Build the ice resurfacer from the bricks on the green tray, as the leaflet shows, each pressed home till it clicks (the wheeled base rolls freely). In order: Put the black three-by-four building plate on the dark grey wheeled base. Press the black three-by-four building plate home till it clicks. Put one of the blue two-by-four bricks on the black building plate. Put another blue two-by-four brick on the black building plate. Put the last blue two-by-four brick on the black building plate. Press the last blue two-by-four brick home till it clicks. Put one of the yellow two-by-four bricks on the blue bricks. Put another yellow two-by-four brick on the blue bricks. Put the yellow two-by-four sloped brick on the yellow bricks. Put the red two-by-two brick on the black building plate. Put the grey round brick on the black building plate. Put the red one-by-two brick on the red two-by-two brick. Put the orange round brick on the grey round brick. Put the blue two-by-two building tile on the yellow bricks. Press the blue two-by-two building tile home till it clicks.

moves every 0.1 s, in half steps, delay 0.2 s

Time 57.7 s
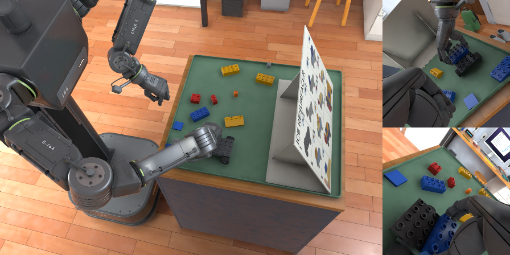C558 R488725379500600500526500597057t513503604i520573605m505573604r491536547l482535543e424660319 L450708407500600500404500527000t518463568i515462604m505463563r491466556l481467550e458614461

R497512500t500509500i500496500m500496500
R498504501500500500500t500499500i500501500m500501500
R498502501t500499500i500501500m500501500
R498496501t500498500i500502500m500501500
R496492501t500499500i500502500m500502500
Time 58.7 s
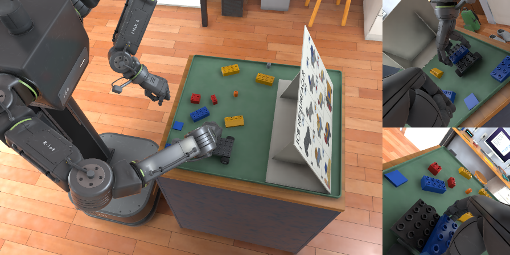C558 R488725379500600500526500597072t513496604i520580605m505581605r491535549l482534545e424659319 L450708407500600500404500527000t518463568i515462604m505463563r491466556l481467550e458614461

R496470508500494500500r500500502
R495458517500488500500t499505500i500496500m500497500r500499504l500499503
R490458539500476500500t499511500i500490500m500491500
R486468560500464500500t500513500i500488500m500488500r500500502
R481482576500456500500t500512500i499494500m500495499l501500500
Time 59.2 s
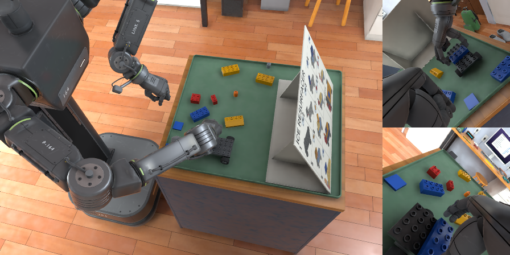C558 R487721380500600500522500597066t513500604i520578605m505578605r492534554l482533549e425657319 L450708407500600500404500527000t518463568i515462604m505463563r491466556l481467550e458614461

R480492582500452500500t500501500i500498500m500499500e537506563
R479498583500450500500t500503500i500498500m500498500
R479502583500450500500t501515498i500491499m500491499r500500498l500500499
R477508584500452500500t500501500i500498500m500498500r500500501l500500501
R479516583500452500500r500500501l500500501
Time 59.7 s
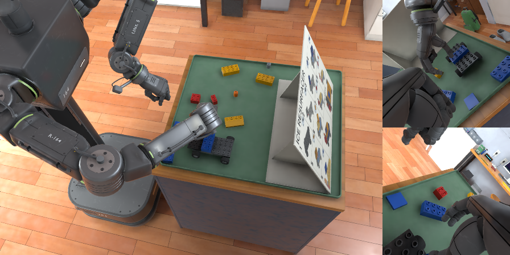C558 R485718395500600500492500600044t513512604i520568605m505569605r492534555l482533550e432658331 L450708407500600500404500527000t518463568i515462604m505463563r491466556l481467550e458614461

R481526576500452500500m500503501
R484534564500456500500
R488538543500468500500i500501500l500500499
R490536523500480500500t500499500
R493524508
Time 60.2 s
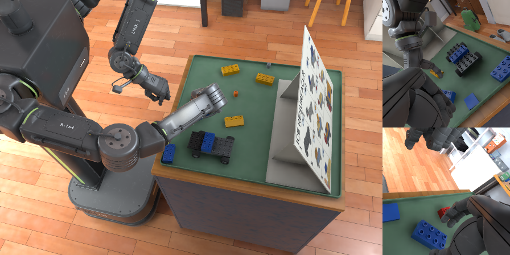C558 R481722410500600500460500592043t513512604i520567605m505568605r492534556l482533551e437664347 L450708407500600500404500527000t518463568i515462604m505463563r491466556l481467550e458614461

hold
hold
hold
hold
hold
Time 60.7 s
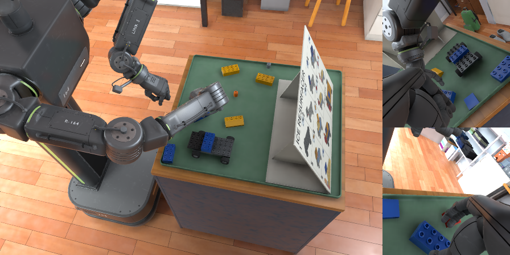C558 R481726412500600500455500589044t512511604i520568605m505568605r492534556l482533550e437666349 L450708407500600500404500527000t518463568i515462604m505463563r491466556l481467550e458614461

hold
R499498498
hold
hold
R499500498
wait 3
R497512500e501500507
R497524500t500503500i500497500m500497500
R498532501t500505500i500495500m500495500
R498530501t500505500m500495500
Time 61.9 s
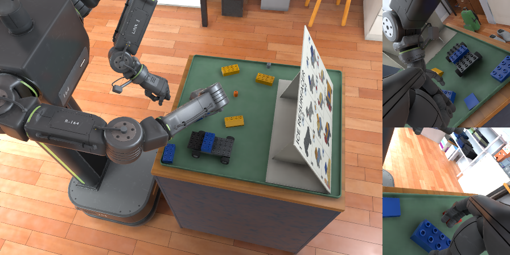C558 R481728412500600500455500589043t512511604i520567605m505567605r492534556l482533550e437666350 L450708407500600500404500527000t518463568i515462604m505463563r491466556l481467550e458614461

R497522500t500504500i500495500m500495500
R497514500t500504500i500495500m500495500
Rt500504500i500496500m500495500
Rt500504500i500495500m500495500
Rt500503500i500499500m500498499
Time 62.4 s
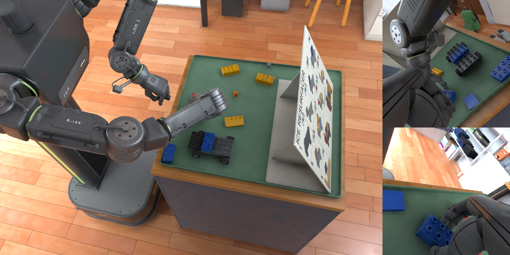C558 R481733412500600500455500589030t513518604i520560605m505560606r492534556l482533550e437668352 L450708407500600500404500527000t518463568i515462604m505463563r491466556l481467550e458614461

Rt501510498i499496499m500495498r500500498l500500499
Rt501516496i499493498m500493497l501500498
R497498500t501517495i499492498m500492497r500500497
R497494500t501518495i499490498m499490497l501501498
R497490500r500500498l501500498
R497482500r500500498l500500498
R497474500r500500498l500500498
R497466500
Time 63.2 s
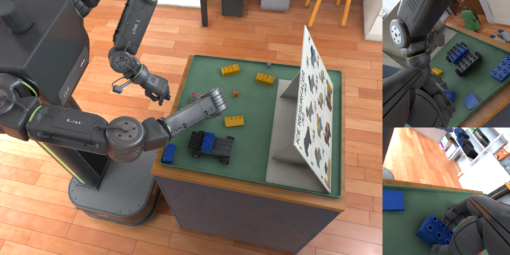C558 R481732412500600500455500589026t513519604i520559605m505559605r492534552l483533547e437668351 L450708407500600500404500527000t518463568i515462604m505463563r491466556l481467550e458614461

R497462500r500500498l500500498
R497464500
R497468500
R497478500m500491497r500501498l500501499
hold
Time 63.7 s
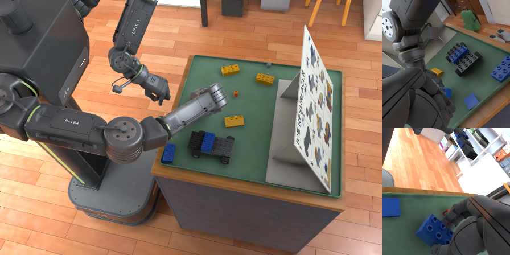C558 R481726412500600500455500589026t513519604i520558605m505558605r492534549l482533544e437664349 L450708407500600500404500527000t518463568i515462604m505463563r491466556l481467550e458614461

hold
hold
hold
R506484482500512500500
R516470462500524500500
R526458436500536500500e491468441
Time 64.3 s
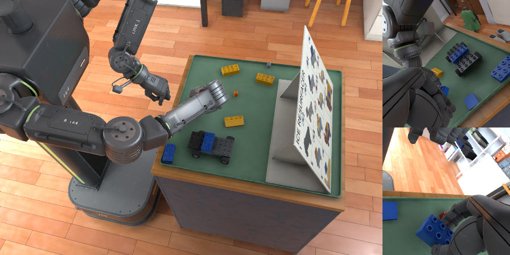C558 R481724412500600500455500589026t513519604i520558605m505558605r492534548l482534543e437664348 L450708407500600500404500527000t518463568i515462604m505463563r491466556l481467550e458614461

R535454419500544500500r500501499l500501499
R541458407500548500500
R544464401501550502500
R545474398501552502500
R546482397501552502500
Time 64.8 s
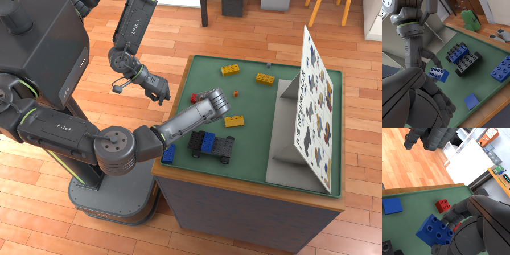C558 R487716398500600500480500598026t513519604i520558605m505558605r492535547l482535542e434658335 L450708407500600500404500527000t518463568i515462604m505463563r491466556l481467550e458614461

R546494397498552501500
R543504400498550501500e480494462
R537524417498542501500
R526540439500534500500
R514548463500522500500
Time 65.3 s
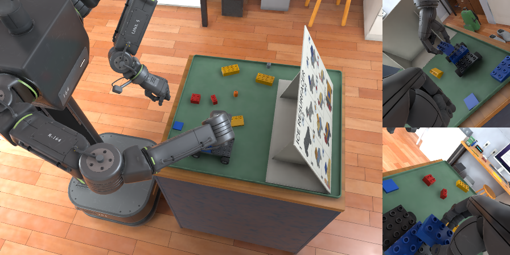C558 R496714377498600501515500599026t513519604i520558605m505558605r492535547l482535542e429657325 L450708407500600500404500527000t518463568i515462604m505463563r491466556l481467550e458614461

R506544482
R502528496
R498514501
hold
hold
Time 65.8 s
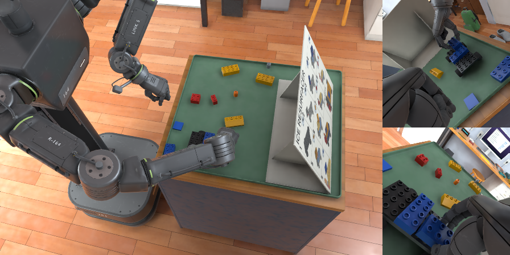C558 R499722371498600501527500596026t513519604i520558605m505558605r492535547l482535542e428661325 L450708407500600500404500527000t518463568i515462604m505463563r491466556l481467550e458614461

hold
hold
hold
R497498502
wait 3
R496500501
R493500501
R493502501500498500500
R494502499
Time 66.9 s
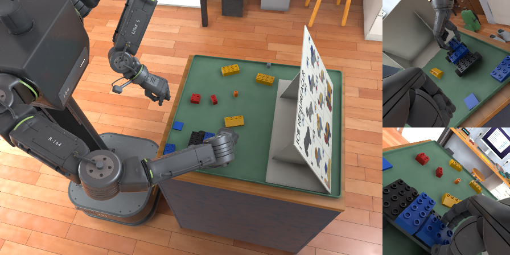C558 R499723371498600501527500596026t513519604i520558605m505558605r492535547l482535542e428661325 L450708407500600500404500527000t518463568i515462604m505463563r491466556l481467550e458614461

R496504501
R497504502
R499504506
R501502507
R499502506
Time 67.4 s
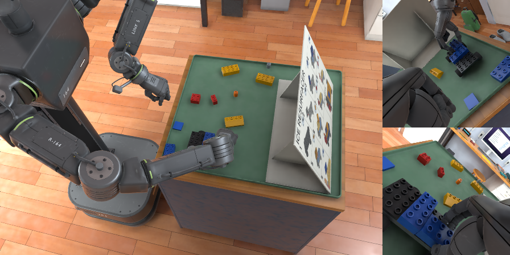C558 R499724371498600501526500596026t513519604i520558605m505558605r492535547l482535542e428661325 L450708407500600500404500527000t518463568i515462604m505463563r491466556l481467550e458614461

R497500502
hold
R497500500
hold
hold
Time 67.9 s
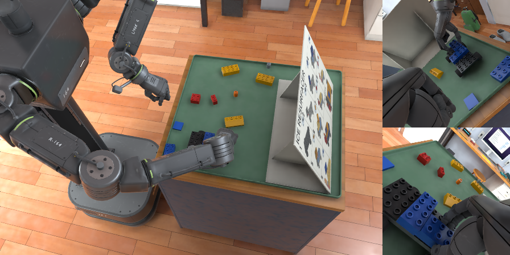C558 R499724372498600501526500596026t512519604i520558605m505558605r492535547l482535542e428662325 L450708407500600500404500527000t518463568i515462604m505463563r491466556l481467550e458614461

hold
Rt501519495r499501500
R497502500t502530489i498485495m500486495l500500501
R497508500t504536484i498481493m500483493
R498512501t504536484m499482493
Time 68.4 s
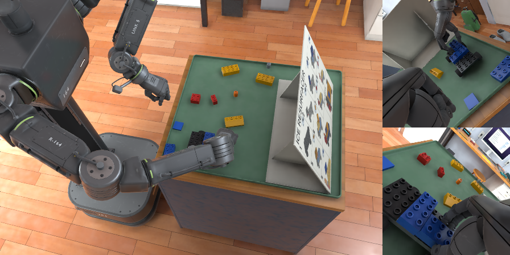C558 R499724372498600501526500596026t512519604i519558605m505558605r491536547l482535542e428662325 L450708407500600500404500527000t518463568i515462604m505463563r491466556l481467550e458614461

R498514501t504537483i498481493
R498518501500500500500
R497522500
R497526500
R497528500m501481492
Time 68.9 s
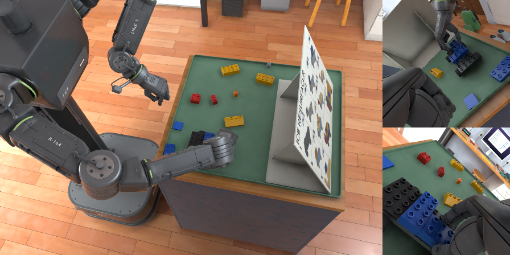C558 R499724372499600501527499596025t512520604i519558605m504558605r491536547l481535543e428662326 L450708407500600500404500527000t518463568i515462604m505463563r491466556l481467550e458614461

R498526501
hold
hold
hold
hold
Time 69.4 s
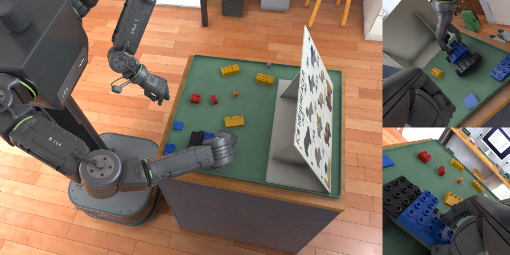C558 R499725372499600501527499596025t512519604i519557604m507557604r491536547l481535543e428663326 L450708407500600500404500527000t518463568i515462604m505463563r491466556l481467550e458614461

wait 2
Lt500500501i500497501
Lt500499508i498487503
Lt498510528i497470504
Lt496533536i498458501l501500500
Lt495547525i499460497
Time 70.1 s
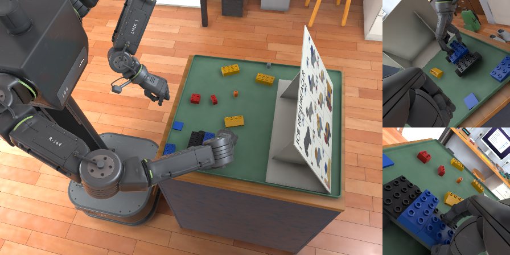C558 R499725372499600501527499596025t512519604i519557604m507557604r491536547l481535543e428663326 L450708407500600500404500527000t518463573i514456606m505463563r491466556l481467550e458614461

Lt497535509
Lt499519498
hold
hold
R497514500500500500500t502524492i499489497m498489496
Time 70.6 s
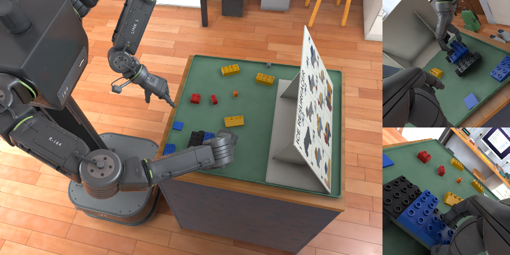C558 R499725372499600501527499596025t512519604i519557604m507557604r491536547l481535543e428663326 L450708407500600500404500527058t513508604i512411604m505463563r491466556l482467550e458614461

R498506501t500504500i500498500m500498500
R498504501t500499500i500501500m500501500
R498502501t500499500i500502500m501502500
R497500500t500500499i500503500
Rt500499500i500504501m501503501
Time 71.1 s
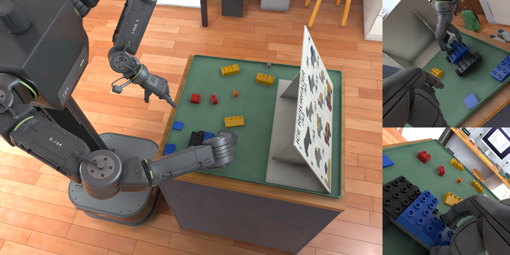C558 R499725372499600501527499596028t512516604i520556604m507557604r491536547l481535543e428663326 L450708407500600500404500527061t513510603i512411604m505463563r491466556l482467550e458614461

R496498501t500495500i500508501m500507501r500499502l500499502
R496496501t500497500i500510501m499508501r500498503 L499498498t499493501i500503501
R497494502t500499500i500510501m499509501r500498505l501498504 L501494482500498500500t500489498i500508501
R498488501i500506500m498507501l501500503 L505490461499496498500t500486493i500511496
R498470501i500499500m498503500l500500503e503478498 L506488434500494497500t500487487i500512490
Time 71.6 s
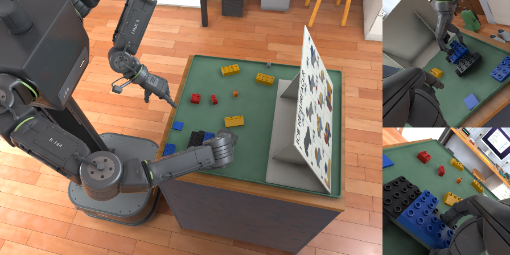C558 R499725372499600501527499596040t512512604i520566605m507564605r491534550l481534545e428663325 L450708407500600500404500527056t513506604i512413604m505463563r491466556l482467550e458614460

R498448497t500496500i500501500m499502500r500500502l500500502 L509492414500494497500t500490489i500511487
R492424481t500491500i500506500m500506500 L510504400500492497500t500497494i501509491e492518415
R487410461499500498500t500486500i500512500m500512500r500500502 L511518394498492497500t500497498i500503496e492534409
R481416431t500486500i500512500m500513500l501500501 L509536399498492497500t500499499i500500501e503566416
R475430407i500508500 L508554407496492495500t500491498i501506498m500500498r500500498l500500499e514598433
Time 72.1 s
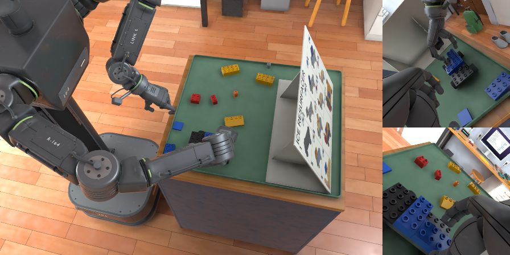C558 R498717370499600501527499596053t512507604i520573605m505572605r491534554l481533549e427656321 L452707392501600501403501523030t513490591i513432592m505463563r491466556l482467550e456616447

R472454390i500504500r500500501 L507568425498492497500t500499500i500500499m499500500r500500499l501500500e519624450
R471474385l500499501 L507578444498492497500t500495499i501506498m500500499r500500499l501500499e517632464
R473492394499500498500 L503578465498492497500t500503500i500498500m500500501r500500501l500500501e511616476
R475504407 L502572480e506594485
R479510428 L499558493498496497500e500568487
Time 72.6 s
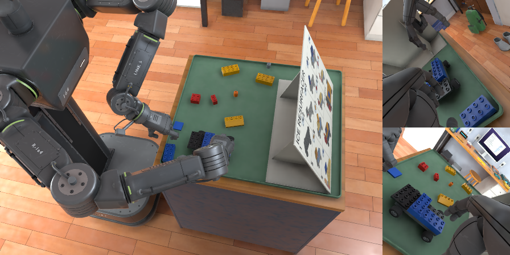C558 R494706351500600501527499596076t512495604i520584605m505583605r491534555l482533550e418652310 L454718375503600500402503517022t513485590i514436591m505463562r492466555l482467549e459637436

R485512446 L499544498e499546493
R491510469 L498526501e499528496
hold
hold
hold
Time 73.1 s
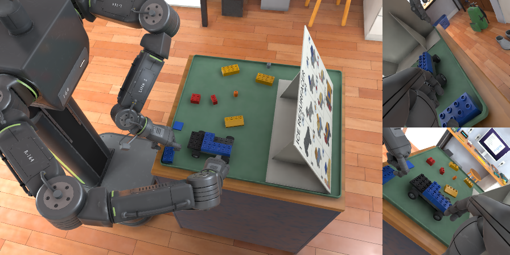C558 R490708338501600501527499596076t512495604i520584605m505583605r491534555l482532550e414653307 L454728373504600499401504515027t513488590i513434591m505463562r492466556l482467550e459646435

L500500503
hold
R498498501
hold
hold
L498500504
R497498502
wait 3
L498510501
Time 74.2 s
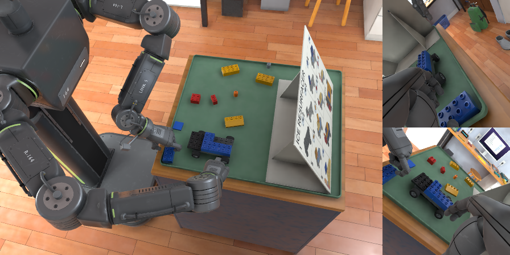C558 R490708338500600500527499596076t512495604i520584605m505583605r491534555l482532550e414653307 L454729374504600499401504515027t513488590i513434591m505463562r492466556l482467550e459646435

L498518501
L500524503
L500522503e499524498
L500518503e499520498
L498512501e501518504
hold
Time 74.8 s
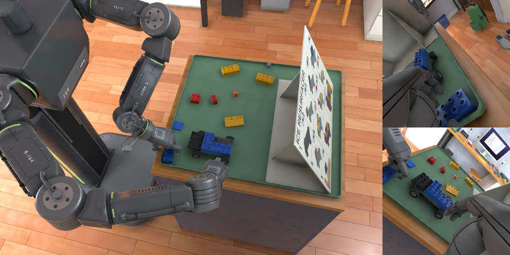C558 R490708338500600500527499596076t512495604i520584605m505583605r491534555l482532550e414653307 L454733374504600499401504515027t513488590i513434591m505463562r492466556l482467550e459650435

hold
hold
hold
Lt500498500i500502500
Lt500496500i500505500
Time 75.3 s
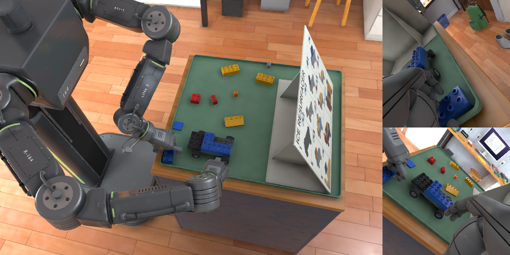C558 R490708338500600500527499596076t512495604i520584605m505583605r491534555l482532550e414652307 L454734374504600499401504515027t513488590i513434591m505463562r492466556l482467550e459651435

hold
Lt501497500i501504500
Li501504500
Lt500498500i500504500
Lt500498500i500504500
Lt501496500i500500501
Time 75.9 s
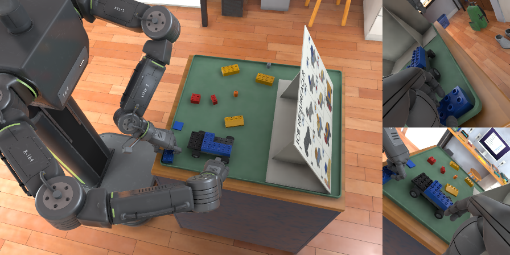C558 R490708338500600500527499596076t512495604i520584605m505583605r491534555l482532550e414653307 L454734374504600499401504515019t514483590i514440591m505463562r492466556l482467550e459651435

Lt501497500
Lt500499499i500502499m500500499r500500499l501500499
Lt500498499i501505498m500500497r500500498l501500498
L500496503r500500497
L500490503t500496499i501506498m500500497l501500498
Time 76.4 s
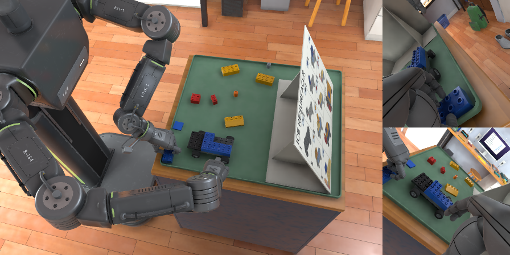C558 R490708338500600500527499596076t512495604i520584605m505583605r491534555l482532550e414653307 L454734374504600499401504515017t514481590i514441591m505463561r492466555l482467549e459651435

L498482501m500500497r500500498l501500498e499482496
L498474501r500500498
L497468502t500495498m500500497r500500498l500500498
Re502504503 L498462501e500466500
L500464503m500500498r500500498l500500498e499468498
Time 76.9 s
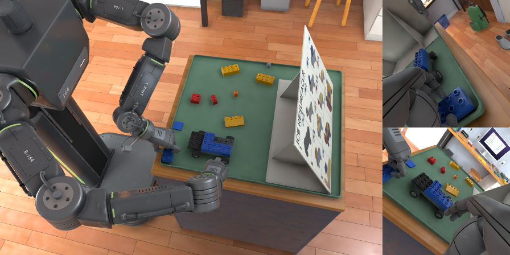C558 R490708338500600500527499596076t512495604i520584605m505583605r491534555l482532550e414653307 L454730374504600499401504515016t514481591i514442591m505463557r492467552l483467546e459648435

L500468503m500500498r500500498
L497478502
hold
Lm500499499r500499499l500499499
hold
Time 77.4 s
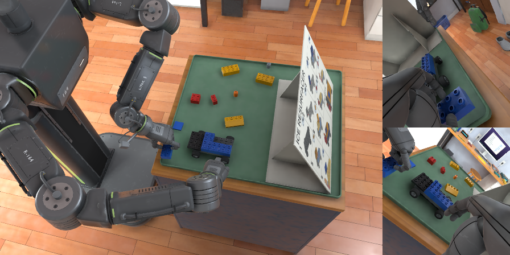C558 R490708338500600500527499596076t512495604i520584605m505583605r491534555l482532550e414653307 L454725374504600499401504515016t514481591i514441591m505463554r492467549l482467545e459643435

hold
L512488503500516500500e510500525
L525478506500532500500r500499499l500499499e517492548
L537472509500544500500
L543470509498550501500
L546470510498552501500
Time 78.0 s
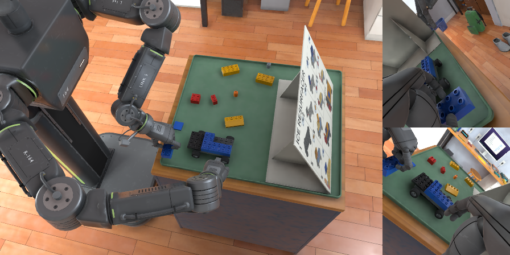C558 R490708338500600500527499596076t512495604i520584605m505583605r491534555l482532550e414653307 L457723374504600499403504524017t514481591i514441591m505462553r492465548l482466543e461642441

L546474510498552501500r499499499l500499500e519494582
L549476510498552501500e518518588
L550480512498552501500e514522583
L553482512500552500500
L551482510500552500500
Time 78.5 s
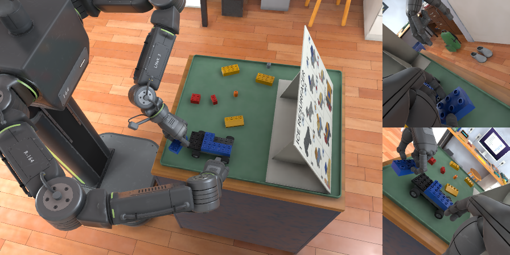C558 R490708338500600501527499596076t512495604i520584605m505583605r491534555l482532550e414653307 L466718375502600498418503557017t514481591i514441591m505462553r491464547l482465543e465640456

L551484510500552500500
L550486509500552503500
L551488510500552503500
L551490510500552503500
L553490509498552501500e497482500
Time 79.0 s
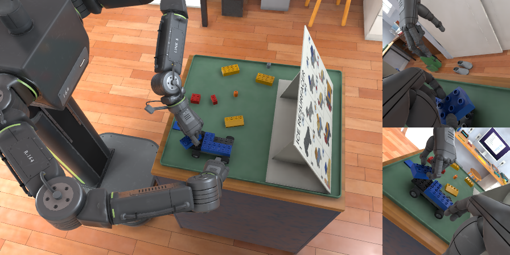C558 R490708338500600500527499596076t512495604i520584605m505583605r491534555l482532550e414653306 L476715377500600498443502582017t514481591i514441591m505462553r491464547l481464543e465636464

L556490507497552500500e503520508
L556492507497552500500
L555496508497552500500
L551500510498552501500
L550504512498554501500
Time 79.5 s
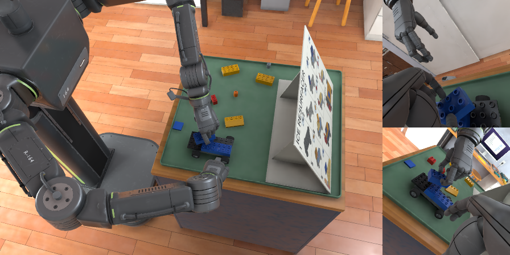C558 R490708338500600500527499596076t512495604i520584605m505583605r491534555l482532550e414653306 L488714378498600499475501597017t514481591i514441591m505462553r491464547l481464543e466640467

L547508511498554501500
L546514510498554501500
L536526507500548500500
L525538506500540500500
L514542504500526500500
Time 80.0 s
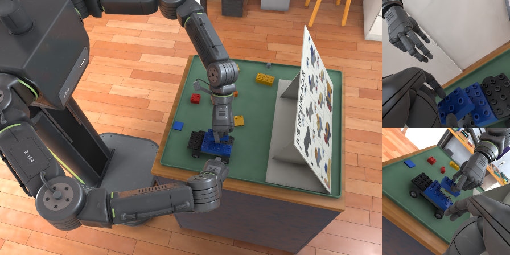C558 R490708338500600500527500596076t512495604i520584605m505583605r491534555l482532550e414653306 L498715379497600499511501599017t514481591i514441591m505462553r491464547l481464543e465656462

L505540503
L500528503
L497514502499502498500
hold
hold
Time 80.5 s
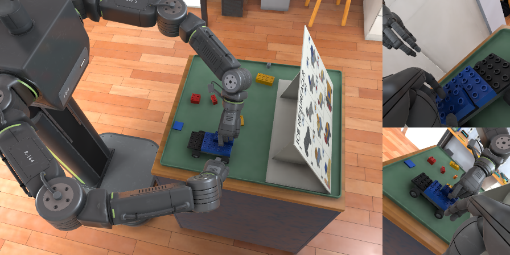C558 R490708338500600500527499596076t512495604i520584605m505583605r491534555l482532550e413653306 L501723380496600500525501597017t514481591i514441591m505462553r491464547l481464543e464662456

L498498501
hold
hold
L496498501
L492498499501498502500
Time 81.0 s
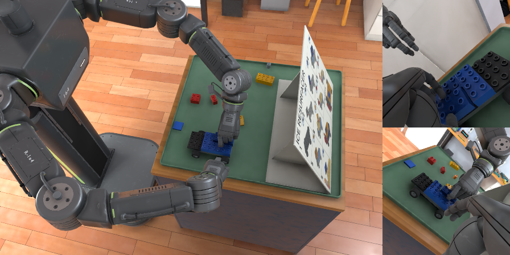C558 R490708338500600500527499596076t512495604i520584605m505583605r491534555l482532550e414653306 L501723380497600500526501597017t514481591i514441591m505462553r491464547l481464543e464663456

L492500499
hold
L496502501500500500500
L497504502t499496498
hold
hold
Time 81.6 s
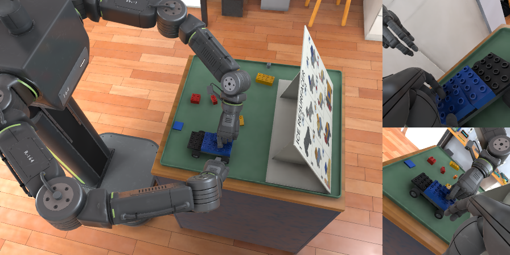C558 R490708338500600500527499596076t512495604i520584605m505583605r491534555l482532550e414653306 L500724379496600500525501597017t514481591i514441591m505462553r491464547l481464543e464663456

hold
hold
hold
L498498501
L497496502
L497494502
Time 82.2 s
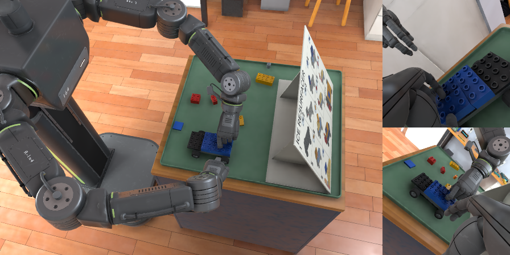C558 R490708338500600500527499596076t512495604i520584605m505583605r491534555l482532550e414653306 L500724379496600500525501597017t514481591i514441591m505462553r491464547l481464543e464663456

L497494505
hold
L497498505
L497502502
L497504502
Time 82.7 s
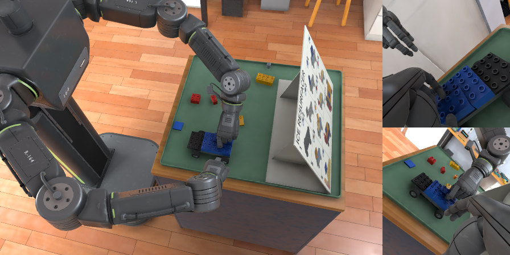C558 R490708338500600500527499596076t512495604i520584605m505583605r491534555l482532550e414653306 L500724380496600500525501597017t514481591i514441591m505462553r491464547l481464543e464662457

Le499498493
L497502502
hold
hold
hold
